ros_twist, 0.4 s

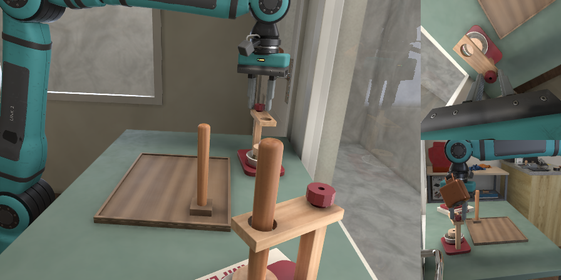R 744 -3 140, 0 0 -100, -95 32 0, 32. Camera 695 -722 299, -9 94 -34, 99 11 4

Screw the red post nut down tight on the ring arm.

twist: {linear: {x: 0.001, y: 0.000, z: 0.000}, angular: {x: 0.00, y: -0.01, z: 1.53}}
gripper: {position: 0.032}
